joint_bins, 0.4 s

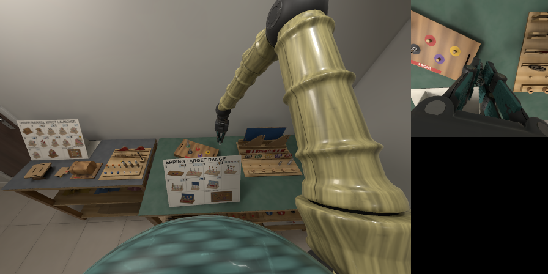R joints 125 2 9 98 -20 -30 40, 768 -159 997, 0 -1 -100, -33 -95 1, 10. Torso joints 814. Base. Camera 131 -7 1664, 70 -5 -71, -8 -100 0

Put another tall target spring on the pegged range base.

117 104 139 100 140 114 153 0 128 128 128 128
